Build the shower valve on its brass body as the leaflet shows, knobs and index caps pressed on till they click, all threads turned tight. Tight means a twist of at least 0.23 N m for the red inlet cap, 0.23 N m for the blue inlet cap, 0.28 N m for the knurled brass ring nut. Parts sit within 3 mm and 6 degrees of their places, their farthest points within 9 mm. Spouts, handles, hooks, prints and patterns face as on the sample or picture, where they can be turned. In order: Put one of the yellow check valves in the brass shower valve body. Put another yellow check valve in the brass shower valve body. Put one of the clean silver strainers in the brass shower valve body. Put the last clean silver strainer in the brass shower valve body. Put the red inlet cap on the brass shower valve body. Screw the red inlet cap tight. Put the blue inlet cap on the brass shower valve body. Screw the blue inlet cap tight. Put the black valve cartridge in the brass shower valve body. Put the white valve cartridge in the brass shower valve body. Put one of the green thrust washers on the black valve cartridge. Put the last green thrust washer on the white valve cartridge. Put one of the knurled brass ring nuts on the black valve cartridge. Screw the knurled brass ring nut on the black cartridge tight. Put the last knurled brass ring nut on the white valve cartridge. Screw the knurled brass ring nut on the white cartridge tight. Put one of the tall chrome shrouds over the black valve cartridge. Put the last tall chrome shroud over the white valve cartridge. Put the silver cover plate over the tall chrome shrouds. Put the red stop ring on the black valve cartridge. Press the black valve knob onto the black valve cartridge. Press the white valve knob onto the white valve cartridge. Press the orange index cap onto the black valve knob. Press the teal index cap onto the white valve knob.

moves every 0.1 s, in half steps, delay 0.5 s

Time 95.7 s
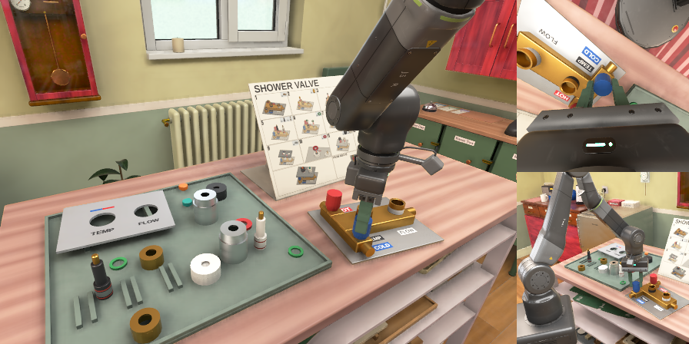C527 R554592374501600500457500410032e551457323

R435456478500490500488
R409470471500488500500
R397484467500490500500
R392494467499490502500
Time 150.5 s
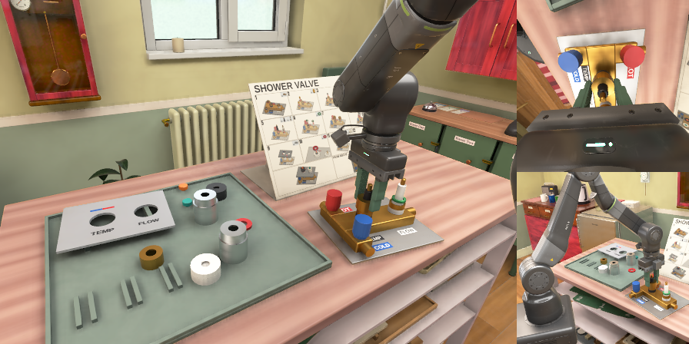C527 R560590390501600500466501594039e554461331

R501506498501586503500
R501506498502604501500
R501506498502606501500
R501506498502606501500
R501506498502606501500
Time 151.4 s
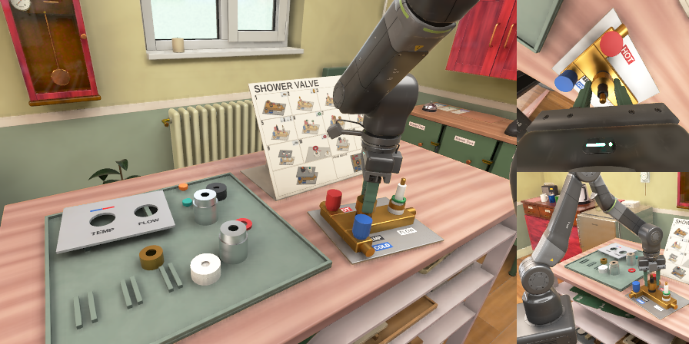C527 R561591390500600500533500594039e554461331

R501506498501608498500
R501506498501608498500
R501506498500606500500
R501506498500606500500
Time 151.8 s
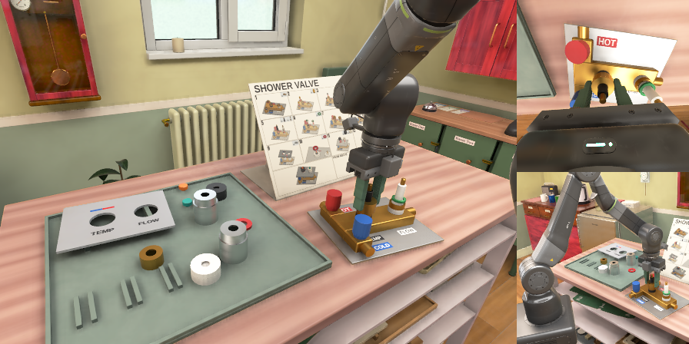C527 R560591390500600500590500544039e554461331

R501506498501606498500
R501504498500606500500
R501504498500606500500
R501504498500608500500
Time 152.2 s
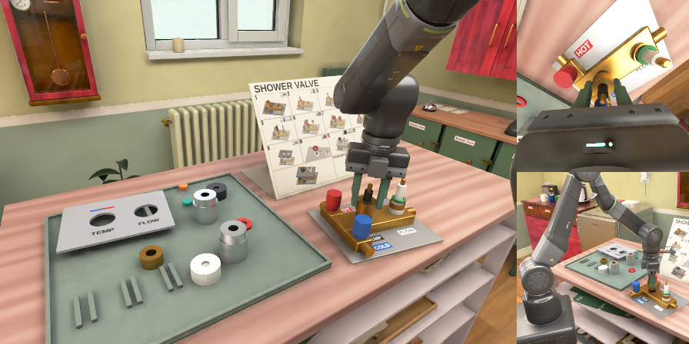C527 R560591390500600500595500468039e554461331

R501504498500608500500
R501504498500606500500
R501504498500606500500
R501504498500606500500
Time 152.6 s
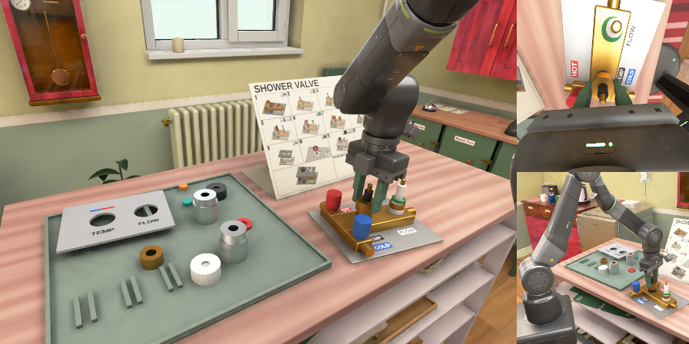C527 R560591390500600500546500411039e554461331

R501504498500606500500
R501504498500600500510
R501504498500564500509
hold
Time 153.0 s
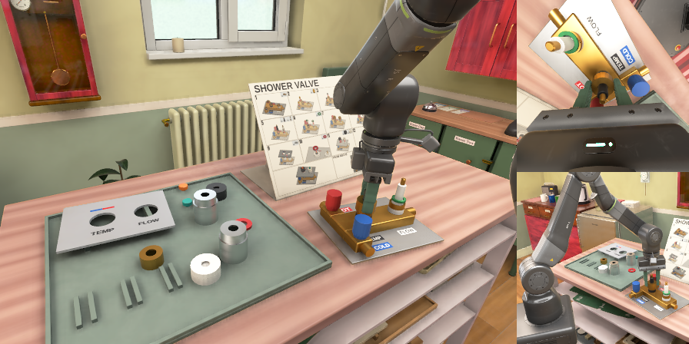C527 R560591390500600500470500405039e554461331

R501502498500504500500
R502500497500494500500
R499500497500456500500
R499502497500414500500
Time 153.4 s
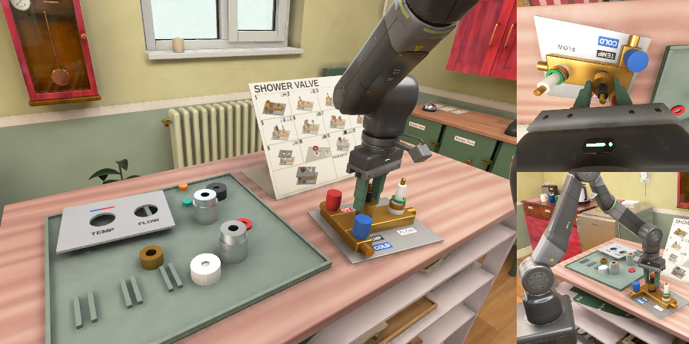C527 R560591390500600500413500451039e554461331

R501502498500392500500
R501502498500388500500
R501500498500390500500
R499500497500390500500
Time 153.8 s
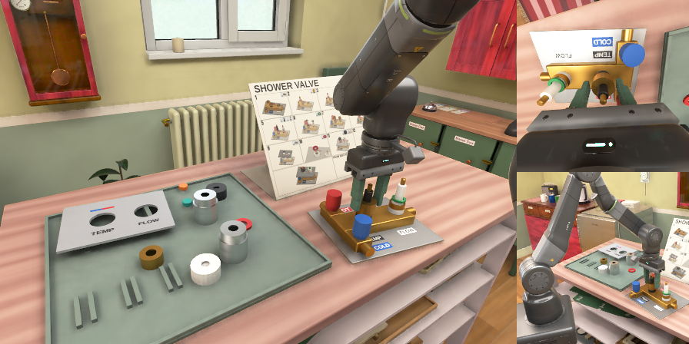C527 R561591390500600500409500459048e554462331

R501502498500388500500
R501502498500388500500
R501502498500390500500
R499500497500390500500
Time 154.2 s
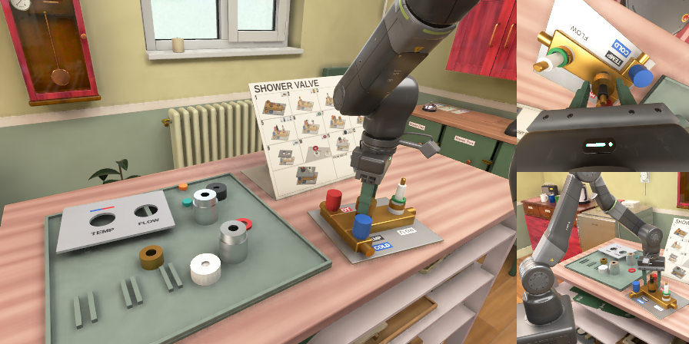C527 R561592390500600500449500414048e554462331

R499500497500388500500
R501500498500388500500
R501502498500388500500
R500502500500390500500
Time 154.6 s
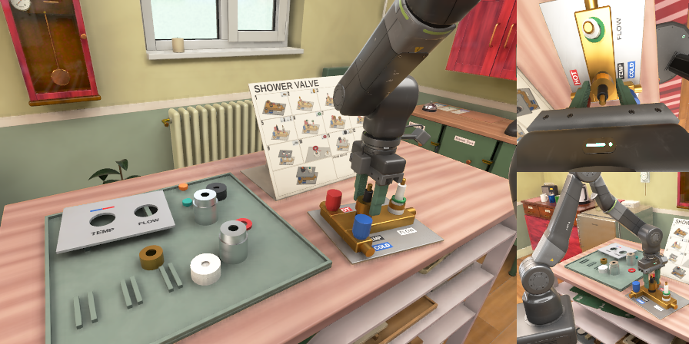C527 R561592390500600500538500407048e554462331

R498502499500390500500
R499500497500388500500
R501500498500388500500
R501502498500390500500
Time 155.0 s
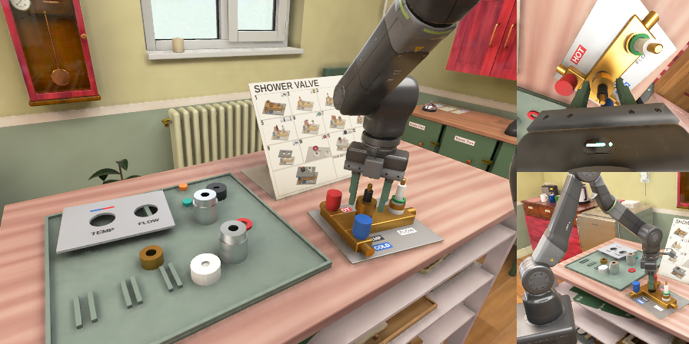C527 R561591389500600500589500455048e554461331

R501502498500390500500
R501500498500388500500
R501500498500388500500
R501502498500388500500
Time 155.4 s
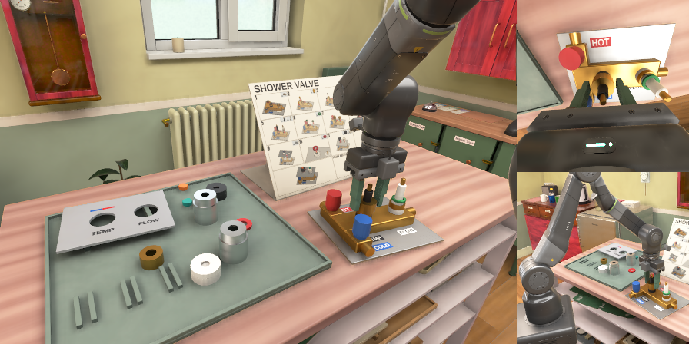C527 R560591390500600500590500545048e554462331

R499502497502390501500
R499500497502390501500
R501500498500388500500
R501502498500388500500
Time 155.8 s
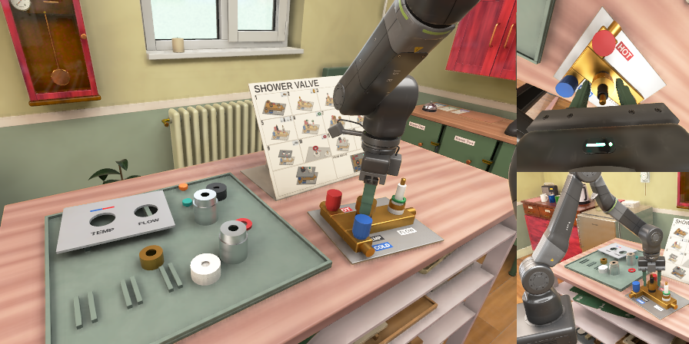C527 R561591390500600500528501596048e554462331

R501502498500390500500
R501500498500396500478
R499500497500434500500
R499498497502476501500
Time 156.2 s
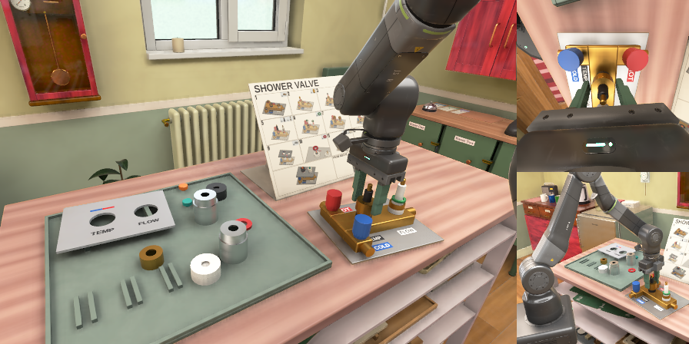C527 R560591390500600500449500586048e554462331

hold
R501500498
hold
hold
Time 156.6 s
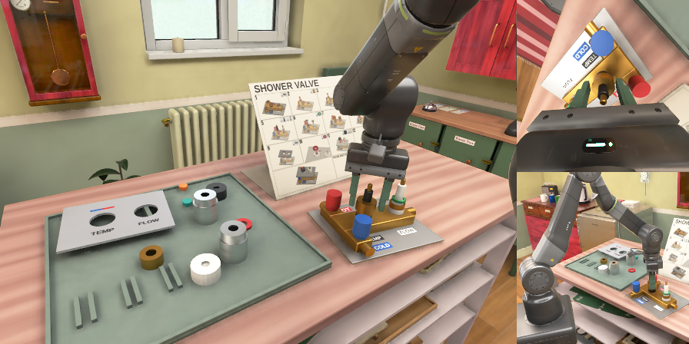C527 R561591390500600499403500523048e554462332

hold
hold
R501502498500546500500
R501502498500592500500
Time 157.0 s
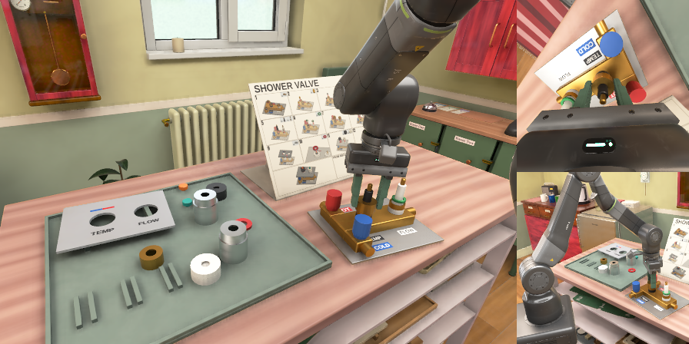C527 R560591390500600500401500512040e554461331

R501502498500610500500
R501502498500610500500
R501502498500612500500
R501502498500612500500
R501502498500612500500
R501502498500612500500
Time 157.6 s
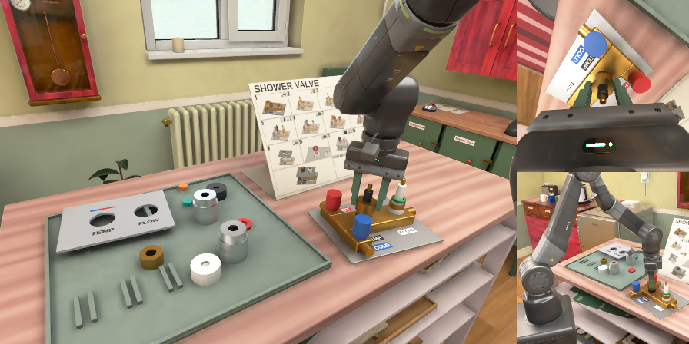C527 R560591390500600500415500553039e554461331

R501502498500612500500
R501502498500612500500
R501500498500612500500
R501500498500610500500
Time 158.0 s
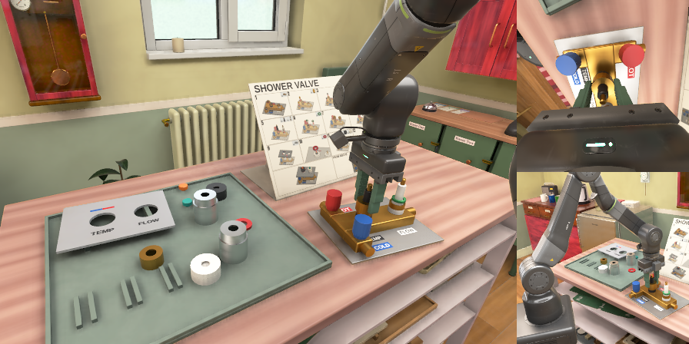C527 R560591390500600500481500598039e554461331

R502500497500610500500
R502500497500612500500
R502500497500612500500
R501500498500612500500
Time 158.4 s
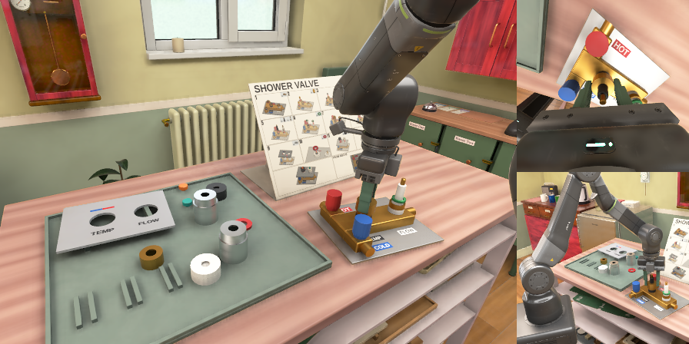C527 R560591390500600500559500581039e554461331

R501500498500612500500
R501500498500612500500
R501500498500612500500
R501500498500612500500
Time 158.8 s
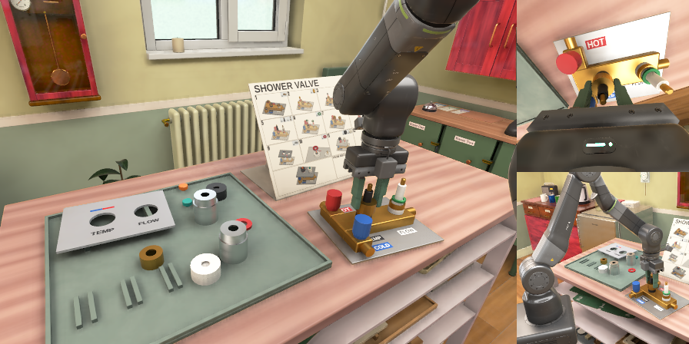C527 R560591390500600500599500512039e554461331

R501500498500612500500
R499500497500612500500
R499500497500612500500
R501500498500610500500
